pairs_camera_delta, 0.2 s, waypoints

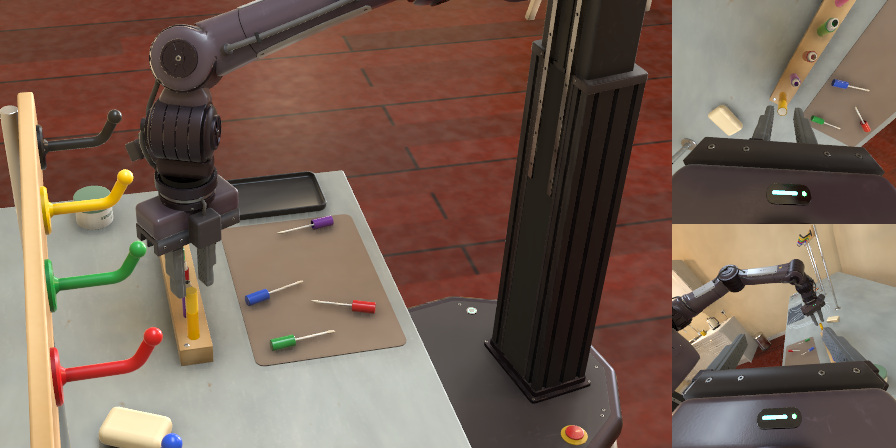R -218 -387 1545, 35 61 -71, -88 47 -3, 110. L -171 66 1330, -3 81 58, 78 -35 53, 28. Camera 1724, 3 -81 -58

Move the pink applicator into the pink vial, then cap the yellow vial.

R: position x=+0 y=+0 z=+0 rotation rx=+0.0 ry=+0.0 rz=+0.1 | L: position x=+4 y=-20 z=-13 rotation rx=+0.4 ry=-12.6 rz=-9.0 grip=+14
